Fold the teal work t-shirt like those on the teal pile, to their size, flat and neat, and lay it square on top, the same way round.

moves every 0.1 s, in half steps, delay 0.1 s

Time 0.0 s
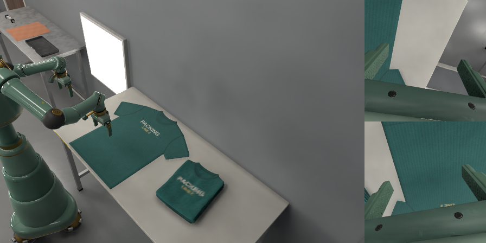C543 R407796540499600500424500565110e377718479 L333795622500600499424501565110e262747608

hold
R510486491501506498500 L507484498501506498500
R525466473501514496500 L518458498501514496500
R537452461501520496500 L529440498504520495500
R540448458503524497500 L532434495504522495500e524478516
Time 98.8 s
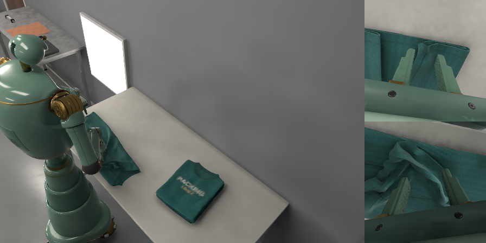C543 R393860542500600500406500535051e407789473 L344864643512599511571484569033e276773624

R498504499500462500500e528494511
R498504499499462502500
R499504497499462502500
R496504499500464500500
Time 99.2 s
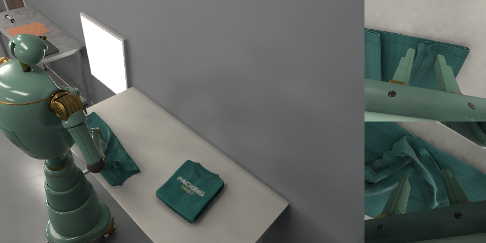C543 R392861542500600500400500509051e413788475 L344864643512599511571484569033e276773624

R498504499500466500500
R498504499500468500500
R498504499500474500500
R500504500500482500500
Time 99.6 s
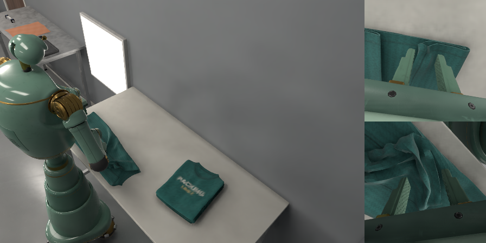C543 R392862542500600500401500485051e416787476 L344864643512599511571484569033e276773624

hold
hold
hold
R494500493500500500494
R490500487500500500485
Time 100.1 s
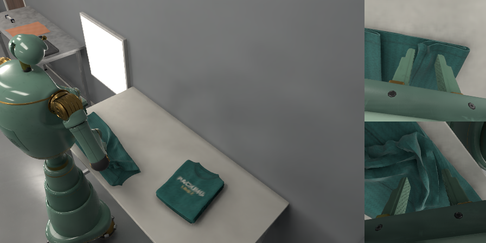C543 R392863542500600500402500479051e417787477 L344864643512599511571484569033e276773624

R485502483
R486504482500500500493
R486508482
R487512484498500499500
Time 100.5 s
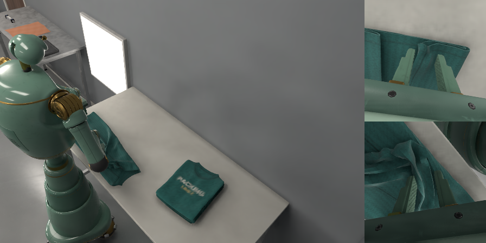C543 R389863539500600500402500479029e416787475 L344864643512599511571484569033e276773624

R491518490
R497522497
R500522500
R500518500
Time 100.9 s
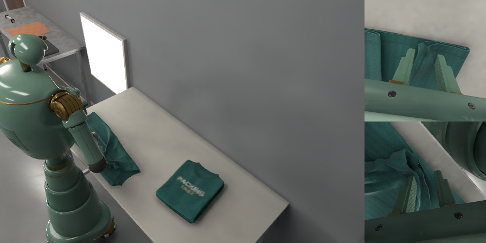C543 R388867536500600499402500479029e415787475 L344864643512599511571484569033e276773624

hold
R500502500
hold
hold
R503500499500500500492
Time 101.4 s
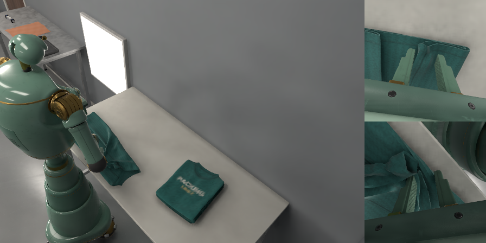C543 R388869537500600500402500479029e414787475 L344864643512599511571484569033e276773624

R504500500500500500490
R506500500500502500494
R506500502500502500490
R506500502
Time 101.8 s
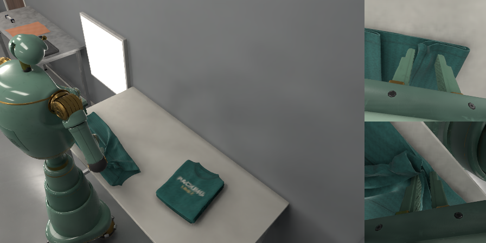C543 R389869537500600499402500480009e415787475 L344864643512599511571484569033e276773624

R506500502500500500497
R506500500
R504500500
R504498500
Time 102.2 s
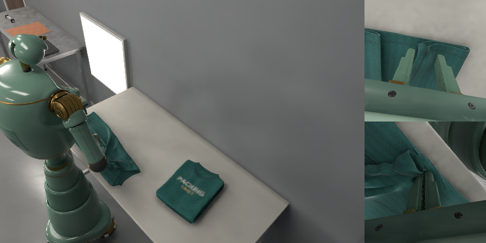C543 R390869537500600499402500480002e415787475 L344864643512599511571484569033e276773624

hold
R500500500500500500495
hold
hold
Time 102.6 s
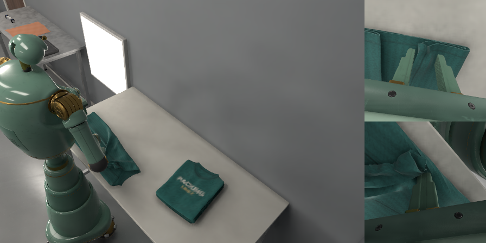C543 R390869537500600499402500480000e416787475 L344864643512599511571484569033e276773624

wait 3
R502496501
R502490501
R506482500
R511474500
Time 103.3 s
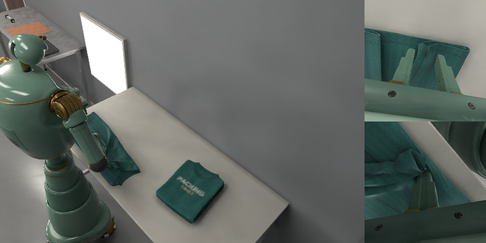C543 R390868537500600499402500480000e416787475 L344864643512599511571484569033e276773624

R516466502
R518460503
R522460504
R520466504
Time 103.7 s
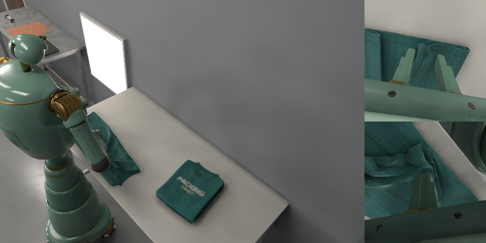C543 R394861538500600500402500480000e419785474 L344864643512599511571484569033e276773624

R516476504
hold
hold
hold
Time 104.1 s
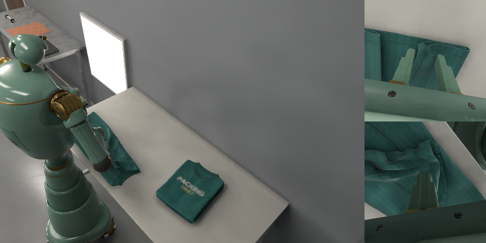C543 R397857538500600499402500480000e421784473 L344864643512599511571484569033e276773624

hold
R497504501500500500522
R491512507500498500540
R474518522502498501540
R461522534503500499517
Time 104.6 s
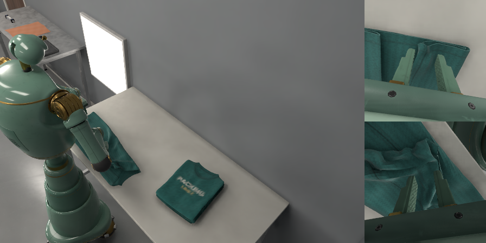C543 R395859539500600499402500479039e420784474 L344864643512599511571484569033e276773624

R468526526
R487530510
R500532500
R500530500
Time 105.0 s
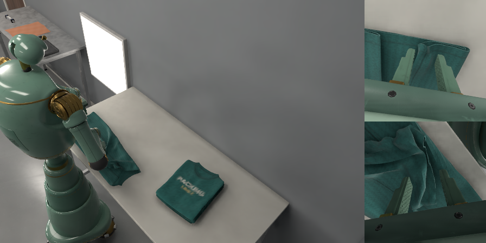C543 R390864544501600500402501479045e415788479 L344864643512599511571484569033e276773624

R500526500
R500522500
R500516500
R500510500500500500493
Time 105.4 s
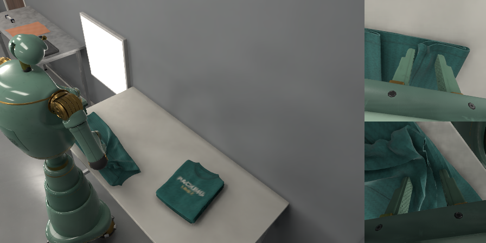C543 R390870544500600500402500479045e414789480 L344864643512599511571484569033e276773624

R498504499
R496502499500500500492
hold
R496500499500500500496
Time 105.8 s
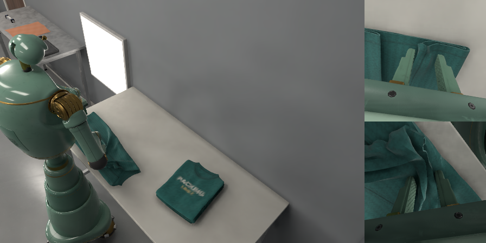C543 R390871544500600500402500479032e414789481 L344864643512599511571484569033e276773624

R496500499
R494500498500500500493
hold
R496498499500500500495
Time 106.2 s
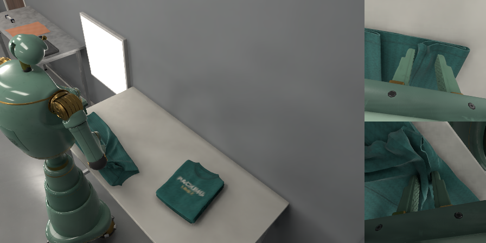C543 R389871543500600500402501479021e413790481 L344864643512599511571484569033e276773624

R496498499
R496500499500500500494
R496500500
R496500500500500500497
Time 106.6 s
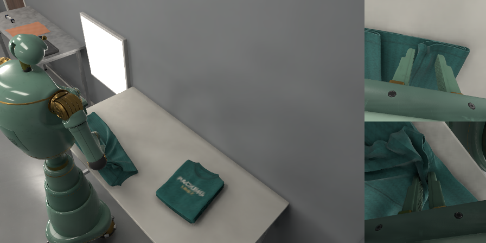C543 R388871543501600500402501479010e413790480 L344864643512599511571484569033e276773624

R496500499
R496500499
R494500498
hold
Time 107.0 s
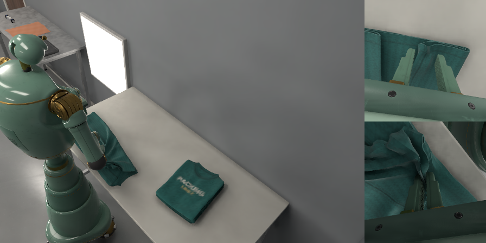C543 R388871543501600500402501479006e412790481 L344864643512599511571484569033e276773624

hold
hold
hold
R502486501
R507472503
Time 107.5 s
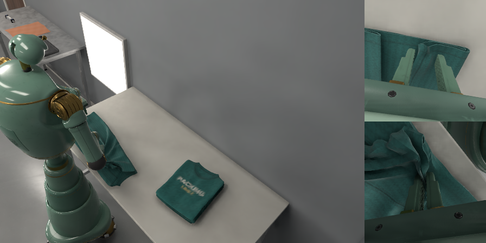C543 R387871543501600500402501479006e412790480 L344864643512599511571484569033e276773624

R513460505e521490495
R520454508
R526454510
R530456512499500502500
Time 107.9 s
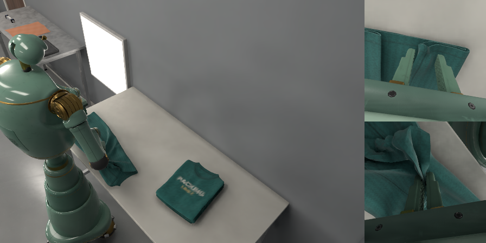C543 R391862545501600501402501479006e416788480 L344864643512599511571484569033e276773624

R534460511
R537462515
R539466515
R541470516
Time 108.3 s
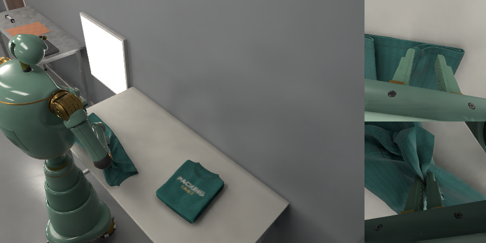C543 R398854547500600500402500479006e420786480 L344864643512599511571484569033e276773624

R537478515
R532484512
R517492507
R507496503
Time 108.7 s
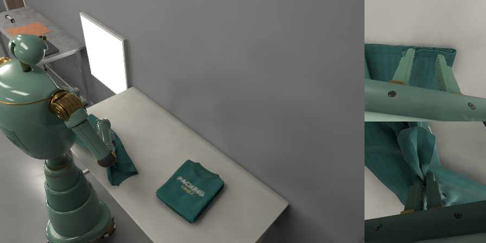C543 R405850550500600500402500479006e425784481 L344864643512599511571484569033e276773624

hold
hold
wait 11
R489506496
R480514490
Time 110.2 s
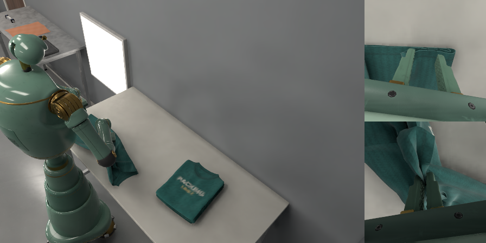C543 R405850550500600500402500479006e425784481 L344864643512599511571484569033e276773624

R471522487
R466528487
R466532487
R469532486
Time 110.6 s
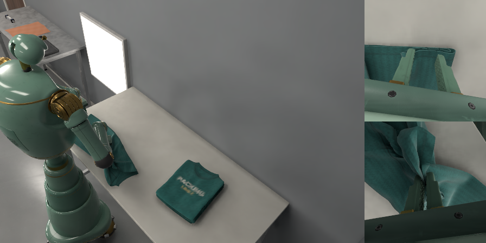C543 R399855548500600500402500479006e422786480 L344864643512599511571484569033e276773624

R469532486
R469534486
R470536488
R472536489
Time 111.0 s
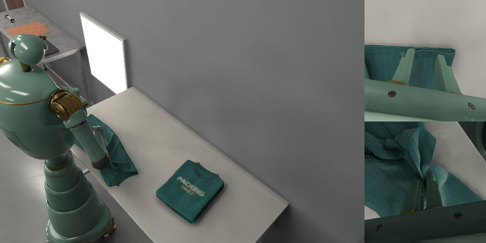C543 R393862545500600500402500479006e418787480 L344864643512599511571484569033e276773624

R478532489
R482526491500500500514
R489514496
R496502499500500500517
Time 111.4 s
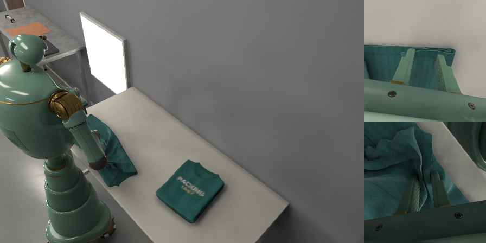C543 R388868543500600500402500479020e414789480 L344864643512599511571484569033e276773624

R500492500
R500488500500500500503
R500476500
R500462500
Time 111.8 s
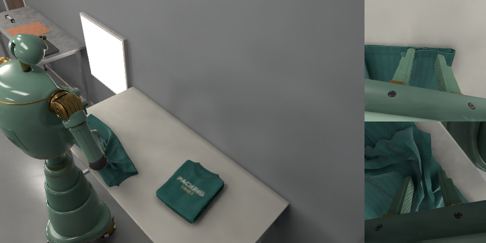C543 R388867543500600500402500479039e414789480 L344864643512599511571484569033e276773624

R501448498
R501446498
R500464500
hold
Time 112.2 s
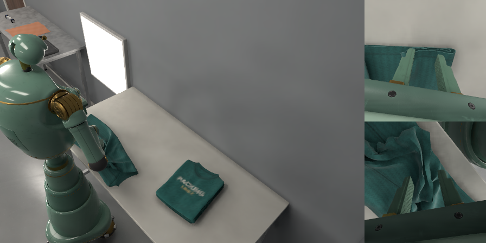C543 R388856543500600500402500479039e415788477 L344864643512599511571484569033e276773624

hold
hold
B497499495
B490498481
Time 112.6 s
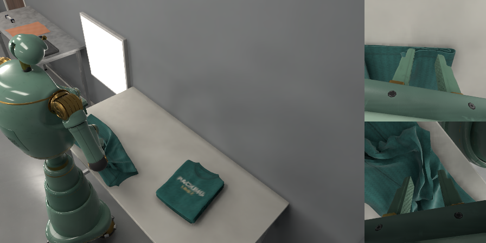C543 R388856543500600500402500479039e415788477 L344864643512599511571484569033e276773624

B480496463
B473495450
L498496495 B471495446
B474495452
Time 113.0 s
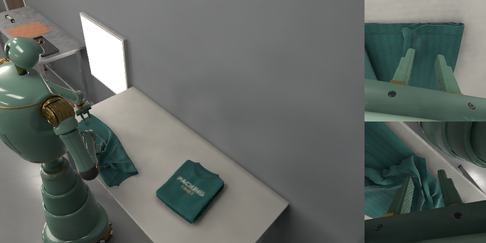C543 R386856529500600500400500490039e407788463 L353864633513599509578484560033e282773622

B482496466
hold
hold
hold
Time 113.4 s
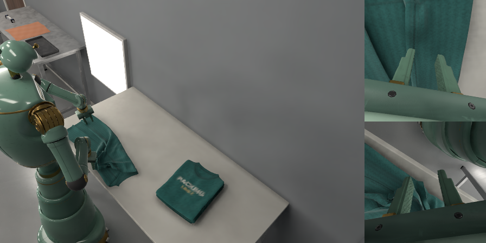C543 R383856519500600500400500498039e396788449 L359864626513599509583484554033e289773620

hold
hold
R504500495502496494500 L490494494503498497500
R512502492504492491503 L480492490505498491504
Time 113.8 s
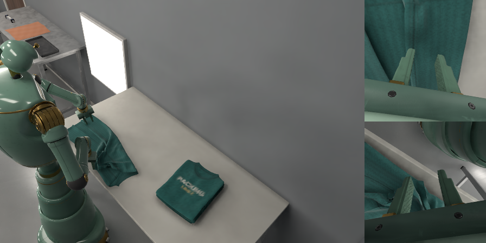C543 R383856519500600500400500498039e397788449 L359864626514599509583484554033e289773620

R520506486506486485500 L466488482509496488500
R525508484508482480500 L457484477512496485500
R529508481509480476500 L451486472515494482500
R530508479511480477503 L449488471516494481505
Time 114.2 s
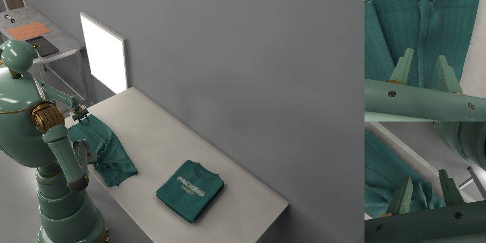C543 R387857516512599505402512488042e399786446 L351861622522596516579473555037e278772619

R530508479511480477500 L449492471516494481500
R529510481509480476500 L451492472514494482500
R529510481510480474500 L449494471514494482500
R530510479510480474503 L447494471516494481505
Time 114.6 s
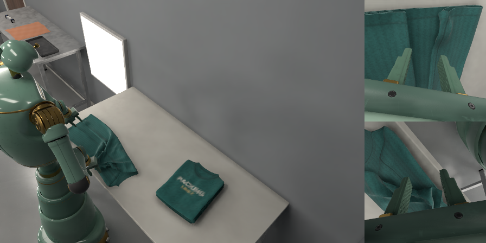C543 R394860513527595515408530476045e402782441 L341859616533590527572457555042e264771615

R530510479509478476500 L447498471516496481500
R529510481509478476500 L445500470515496482503
R531510480511480477500 L443504469514494482500
R533508476511480477504 L441506469513494484503
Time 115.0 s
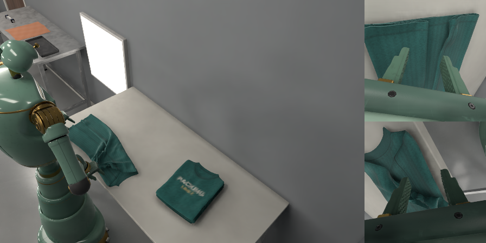C543 R400862509540587527419548465048e404778437 L330859610543582538563443552050e252770609

R534508474509478476500 L441510469515494484500
R534510474510478474500 L445512470515494484500
R533512476510480474500 L452516475515496482500
R527514480509480476500 L463522479514496482500
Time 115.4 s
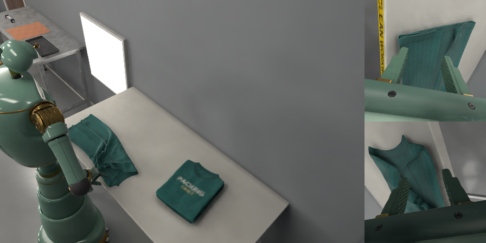C543 R407864503550577540435564458052e406775434 L318861604550572547554431549053e243770600

R520516486509480478500 L479534488510496487500
R514520492510482480503 L493544495507498492500
R507528498508488486500 L500542500
R502532501503494493500 L500532500
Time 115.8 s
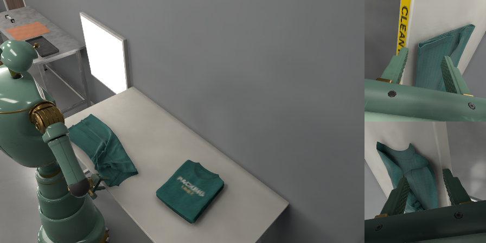C543 R411868501555566552452575456055e405775433 L314869602555564553547423544053e243774592

R500522500 L499518502
hold
hold
hold
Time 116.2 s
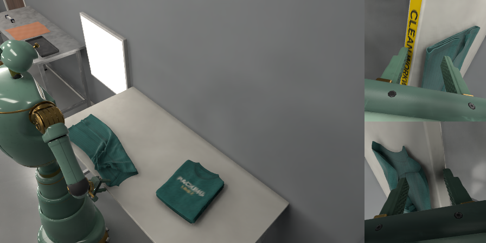C543 R411872501555564553454577455055e403778436 L314872602555564553547424544053e245777590

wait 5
L502500501
hold
hold
R496506499500500500512 L499508497499500497515
R493514497500500500520 L498516495499498497523
R494518500e497510514 L501522496
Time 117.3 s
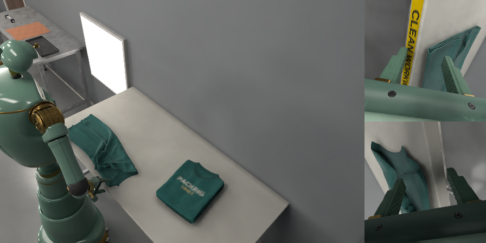C543 R410873501555564553454577455076e403778436 L314873602555564553546423545071e246777590

R499518502 L508522501500500500500
R503512503 L507514505
hold
hold
